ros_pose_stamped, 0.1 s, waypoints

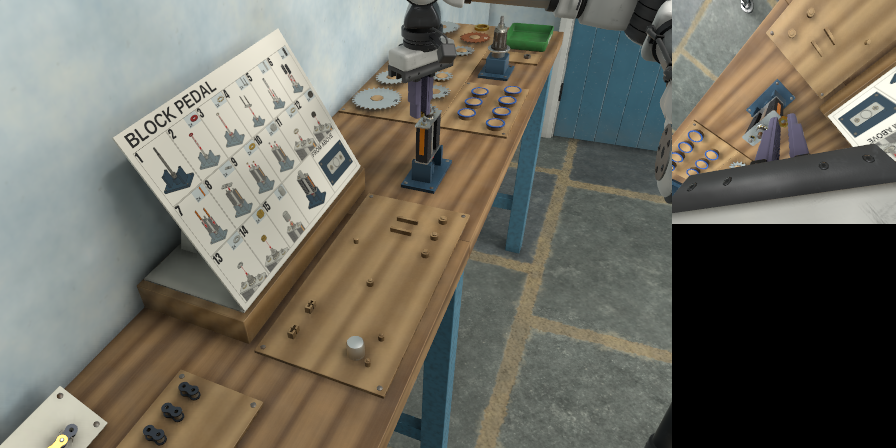R 668 -278 168, 0 0 -100, 49 87 0, 12. Camera 354 624 643, 39 -69 -61, -89 -45 -7
pose: {position: {x: 0.6680, y: -0.2784, z: 0.1677}, orientation: {x: -0.252, y: -0.968, z: -0.001, w: 0.000}}
gripper: {position: 0.0122}

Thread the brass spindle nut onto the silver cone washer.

pose: {position: {x: 0.6671, y: -0.3268, z: 0.1809}, orientation: {x: -0.034, y: -0.999, z: 0.002, w: 0.001}}
gripper: {position: 0.0082}
